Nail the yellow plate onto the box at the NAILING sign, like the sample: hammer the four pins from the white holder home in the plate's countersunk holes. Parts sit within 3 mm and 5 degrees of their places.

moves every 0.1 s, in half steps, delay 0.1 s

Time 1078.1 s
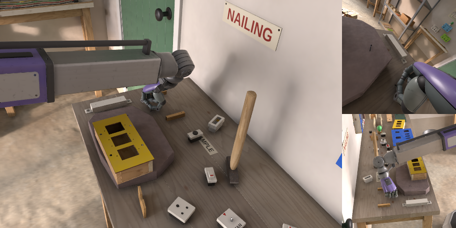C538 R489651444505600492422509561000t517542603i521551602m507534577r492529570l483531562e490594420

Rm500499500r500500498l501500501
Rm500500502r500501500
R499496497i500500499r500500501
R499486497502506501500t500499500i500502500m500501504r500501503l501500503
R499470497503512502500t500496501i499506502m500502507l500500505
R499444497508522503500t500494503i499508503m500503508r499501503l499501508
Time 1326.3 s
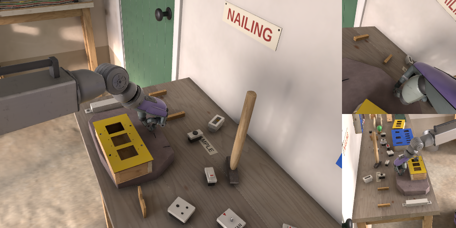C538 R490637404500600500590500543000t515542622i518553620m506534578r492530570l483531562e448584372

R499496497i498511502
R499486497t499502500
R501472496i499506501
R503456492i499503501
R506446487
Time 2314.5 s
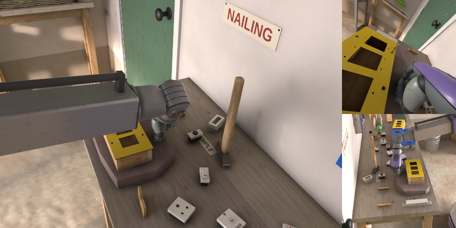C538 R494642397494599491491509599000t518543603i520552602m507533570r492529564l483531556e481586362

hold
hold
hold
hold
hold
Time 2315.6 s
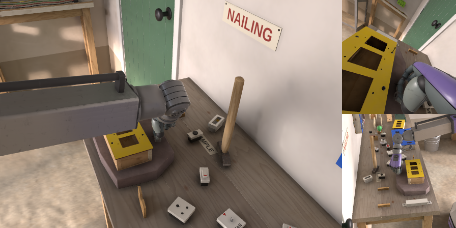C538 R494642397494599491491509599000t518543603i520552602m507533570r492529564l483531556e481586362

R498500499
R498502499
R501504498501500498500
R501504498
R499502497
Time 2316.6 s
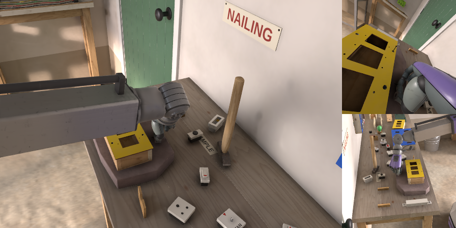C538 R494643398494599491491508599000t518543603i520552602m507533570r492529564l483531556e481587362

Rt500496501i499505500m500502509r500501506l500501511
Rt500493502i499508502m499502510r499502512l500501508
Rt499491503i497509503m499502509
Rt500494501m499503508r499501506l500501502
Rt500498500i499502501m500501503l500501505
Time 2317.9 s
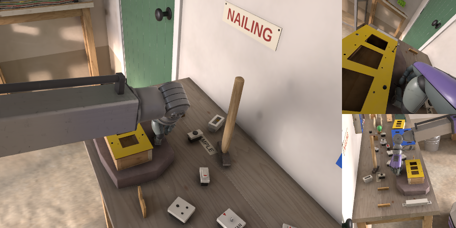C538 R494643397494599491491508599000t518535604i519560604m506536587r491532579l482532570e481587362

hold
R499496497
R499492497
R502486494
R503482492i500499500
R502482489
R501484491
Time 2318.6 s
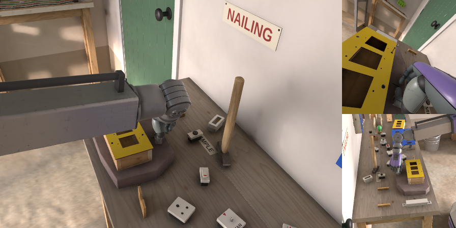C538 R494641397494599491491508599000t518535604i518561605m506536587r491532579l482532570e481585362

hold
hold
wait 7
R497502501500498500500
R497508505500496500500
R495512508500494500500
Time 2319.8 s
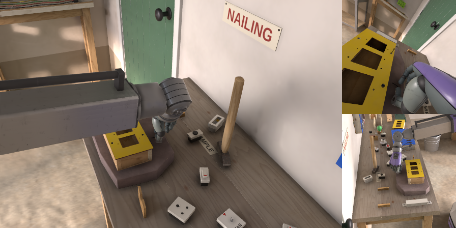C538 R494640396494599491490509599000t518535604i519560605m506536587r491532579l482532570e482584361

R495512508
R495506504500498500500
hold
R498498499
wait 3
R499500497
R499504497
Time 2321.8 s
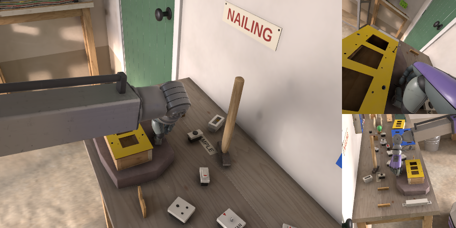C538 R493643398494599491488508599000t518535604i519560604m506536587r491532579l482532570e482587363

hold
hold
Ri499501502
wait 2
Rt500502500i500500501
Rt500503499i500497499m500500499r500499498
Rt500507497i501494497m500498496r500499496l501500497
R499504497t501510495i502491495m500498496l502499496
Rt501508496m500498496r500499496
Rt500497501i499504502m500501503r500500502l500501502
R498498499i499504503m500501503l500501502
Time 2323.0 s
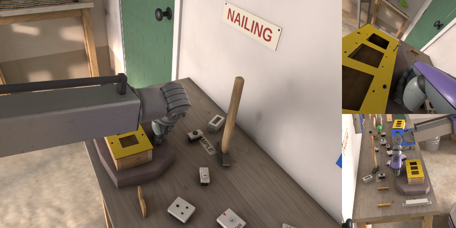C538 R494644398494599491488509599000t518543601i520554601m506534583r491531575l483531566e482588363

R499502497t500496503
Ri499503503m500501502l500500502
R499504497i499504503
Rt500498502i499505503m500501501l500500502
Rt500497502
Ri498506504
R498504499t499496503
hold
Rt499496503i498507504
Ri498507505
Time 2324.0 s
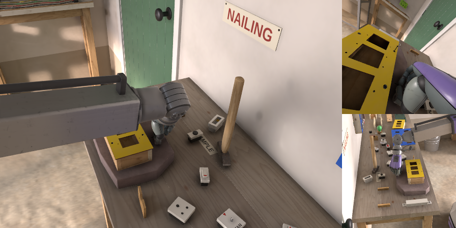C538 R493644398494599491488508599000t517538603i519556602m506536587r491531579l482532570e482588363

Rt500496503i498508505
hold
Rt500499502i499502503
Rt500503501i500497501
R500504500i500497500
Rt500504500
Ri500498499
hold
R499502497i500499500
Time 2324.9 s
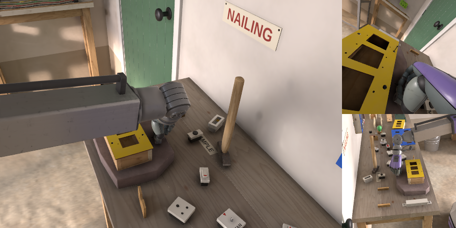C538 R493644398495599491488509599000t517541603i520554603m506536587r491531579l482532570e482588363

Rt500502501
hold
R500504500
Rt500498500
Rt501500499i501497498m500499499r500500498l500501500
Rt501503498i501495497m500498496r500499496l501500497
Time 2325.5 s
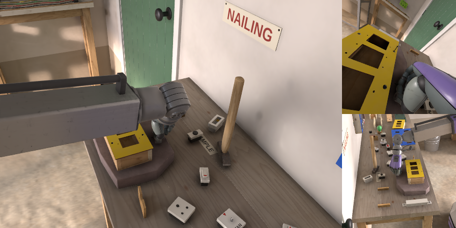C538 R493644398495599491488509599000t517541603i520553603m506536587r491531579l482532570e482588363

R499502497t501505498i501494497l501499496
Ri501495497m500498496r500499496
Rt501505498m500498496r500499496l501499496
R498502499m500498496r500499496l501500496
R498504499i500495497m500499496r500499496l501500496
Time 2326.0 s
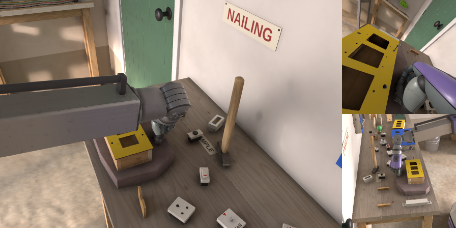C538 R494644398495599491488509599000t518542602i521551602m506533581r491530574l483531564e482588363

Rm500499496r500499496l501500496
Rm500499496r500499496l501500496
Rm500499496r500499496
Rm500499496r500499496l500500498
R499502497
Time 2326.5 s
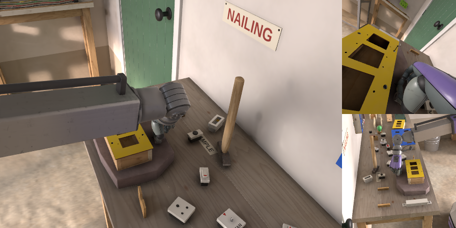C538 R493644398494599491488509599000t517542602i520551602m507532575r492528568l484531558e482588363

Rm500500497r500500497l500500499
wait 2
R499498497m500501498r500501497
hold
R501496498
R500492500
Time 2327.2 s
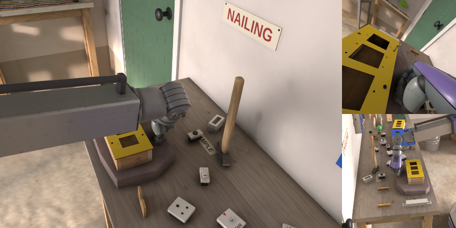C538 R493644398494599491488509599000t517542602i520551602m507532570r492528565l483531556e482588363

R498488499
R497488498
R499492497
hold
hold
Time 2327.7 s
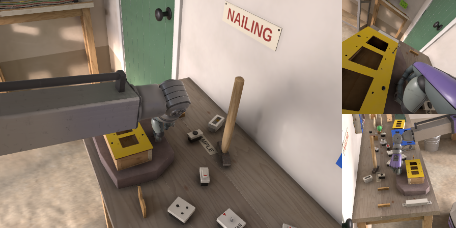C538 R493642398495599491488509599000t517542602i520551602m507532570r492529565l483531556e482586363

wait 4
Rt502509495i502492494m500500501l500500502
Rt503515490i503487489
hold
Rt503516489i504486488l501500501
Rm500500499
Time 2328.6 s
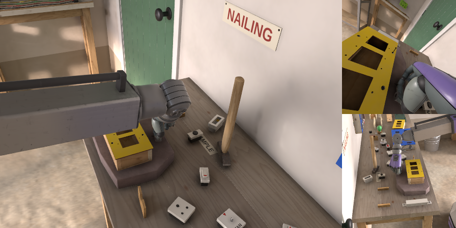C538 R494642398494599491488509599000t517543602i520551602m507532571r492529565l483531557e482586363

hold
hold
hold
hold
hold
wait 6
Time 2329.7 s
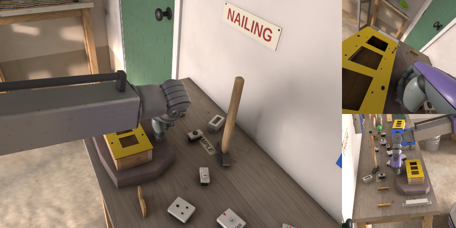C538 R494642398494599491488509599000t517543603i520552602m507532570r492529565l483531557e482586363

hold
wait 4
R498484499
R498468499
R498446499
R495428504500502500500
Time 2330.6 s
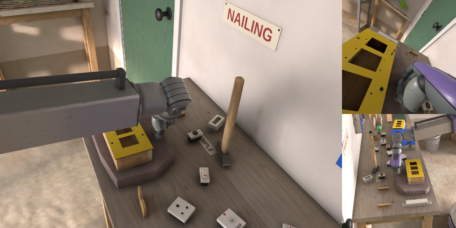C538 R493640398494599491488509599000t517543603i520552602m507532570r492529565l483531557e482584363

R482420520504512498500
R468420538506524494500
R459428552508532491500
R453436560509536489500
R449450560507536486500
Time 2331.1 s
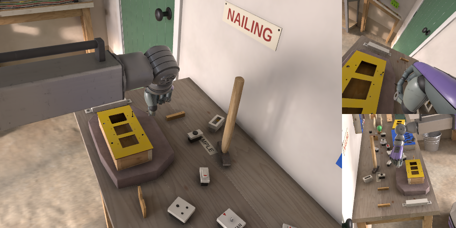C538 R489622405497600494502506600000t517543603i520552602m507532570r492529565l483531557e472569366

R445464557504536483500
R445476555500536481500
R447486551498534482500
R449492545493532478500
R449494538490530475500
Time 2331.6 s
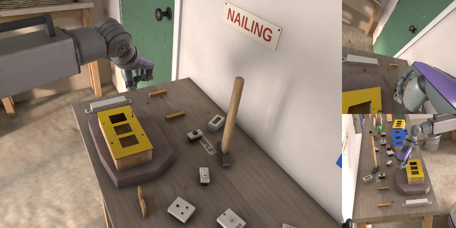C538 R476614420509599495532502595000t517543603i520552602m507532570r492529565l483531557e448563377

R449494526488526471500
R455494514486522470500
R458494501483516467500
R462496492479512467500
R465498484479510467500
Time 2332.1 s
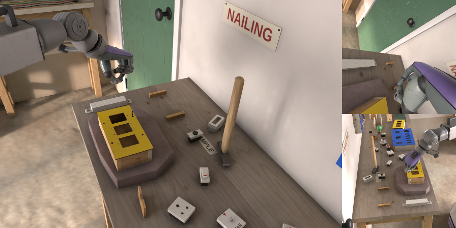C538 R466613426530593481552501585000t517543603i520551602m507532570r492529565l483531557e424564389

R468498484479510467500
R468498484479508467500
R468498484476508467500
R468500484476508467500
R471504486476508467500
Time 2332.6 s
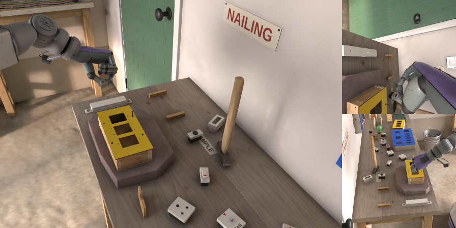C538 R458612421552576462559501581000t517543603i520552602m507532570r492529565l483531557e406569394

R478514490476506467500
R483520493475506469500
R486526496473504468500
R488528497473502468500
R489530495472502470500
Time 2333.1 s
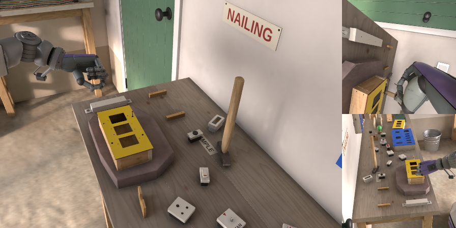C538 R453615419567550445563501578000t517543603i520552602m507532570r492529565l483531557e395582400

R489530495474502471500
R492524495478502476500
R493518496483502482500
R498508496492502490500
hold
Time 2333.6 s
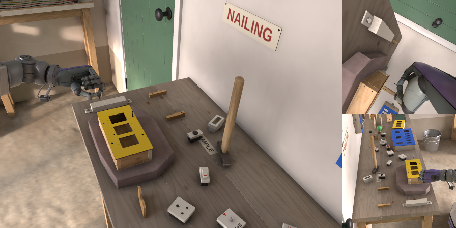C538 R451620418574521437564502576000t517543603i520552602m507532570r492529565l483531557e389598405

hold
R501498498500500500500
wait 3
Rt503513491i503488490
Rt503512492i503489491
Rt502511493i502490492
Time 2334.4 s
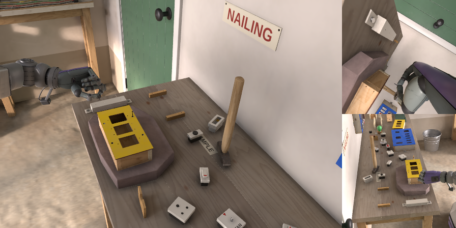C538 R451621418575519436565502576000t517543603i520552602m507532570r492529565l483531557e389600405

Rt502510494i502491493
Rt502509494
Rt502508495
Ri502492494
hold
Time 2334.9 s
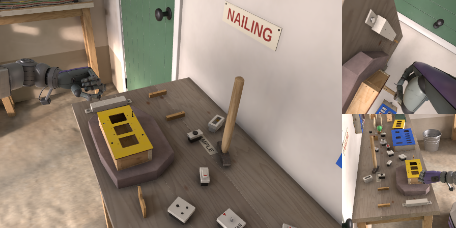C538 R451621418575519436565502576000t517543603i520551602m507532570r492529565l483531557e389600405

hold
Rt502509494i502491493
hold
Rt502510494
hold
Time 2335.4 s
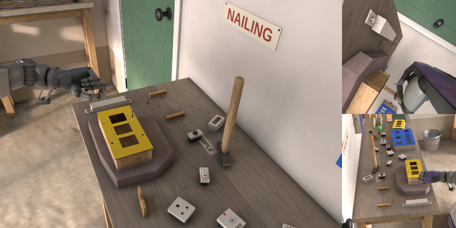C538 R451621418575519436565502576000t517543603i520551602m507532570r492529565l483531557e389600405

hold
hold
hold
hold
hold
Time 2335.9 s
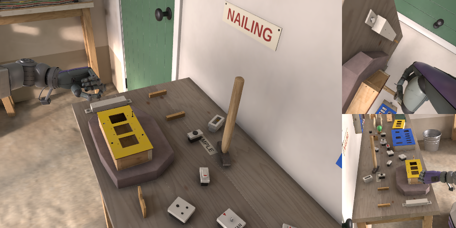C538 R451621418575519436565502576000t517543603i520552602m507532570r492529565l483531557e389600405

hold
hold
hold
hold
hold
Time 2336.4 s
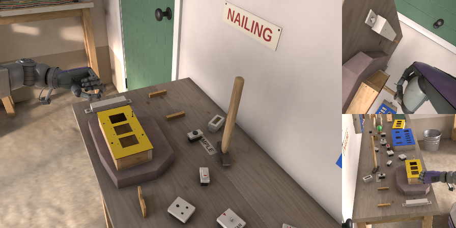C538 R451621418575519436565502576000t517543603i520552602m507532570r492529565l483531557e389600405

hold
hold
hold
hold
hold
hold
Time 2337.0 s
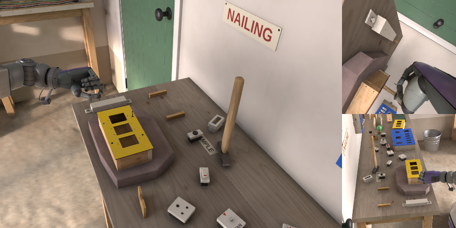C538 R451621418575519436565502576000t517543603i520552602m507532570r492529565l483531557e389600405

hold
hold
Ri501494496m499501506
hold
Rm499502506
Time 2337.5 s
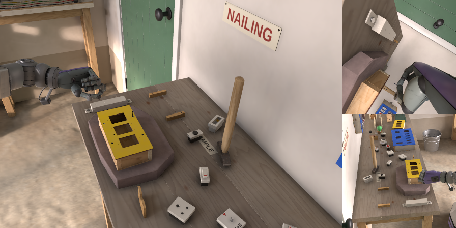C538 R451621418575519436565502576000t517543603i520552603m506533573r492529565l483531557e389600405

Rm500502506
Rm500502506
Rt502509494m500502506
Rm500503506
Rm500503506
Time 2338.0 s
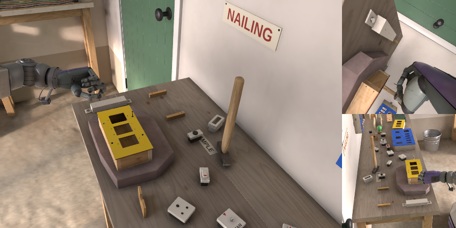C538 R451621418575519436565502576000t517543603i521552603m506536582r492529565l483531557e389600405

Rm500503506
Rm500504506
Rm500504506
Rm499504506
Rm499504506
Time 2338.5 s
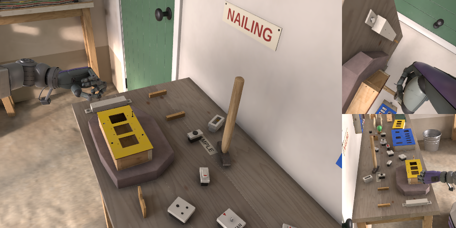C538 R451621418575519436565502576000t517543603i521552603m506541591r492529565l483531557e389600405

Rt501499500i500497498m501495495r499502513l499501513
Rt501502498i500494496r499502509l500501511
Rt501505496i501492494r500501502l500500505
Rm500498496r500499496l501500496
Rm500498496r500499496l501500496
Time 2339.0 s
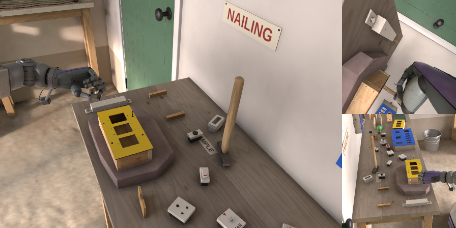C538 R451621418575519436565502576000t517542603i520551602m506537587r492530573l483531565e389600405

Rm500498496r500499496l501500496
Rm500498496r500499496l501500496
Rm500498496r500499496
Rm500498496r500500496l500500497
Rm500499496r500500496
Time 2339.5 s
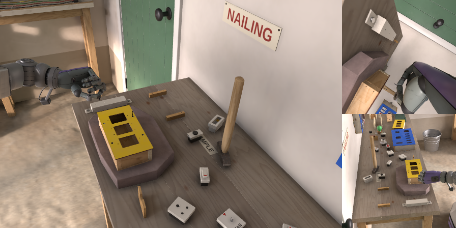C538 R451621418575519436565502576000t517542603i520551602m506534581r492528567l483531558e389600405

Rm500499496
Rm500499496r500500497
Rm500499496
Rm500499496
Rm500499496
hold
Rm500500497
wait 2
Ri501496497m499501505
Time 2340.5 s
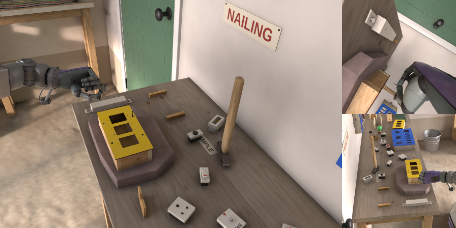C538 R451621418575519436565502576000t517542603i520551602m507532571r492528564l483531556e389600405

Rm500501505
Rm500501505
Rm500501505
Rm499502505
Ri500497498m499502505
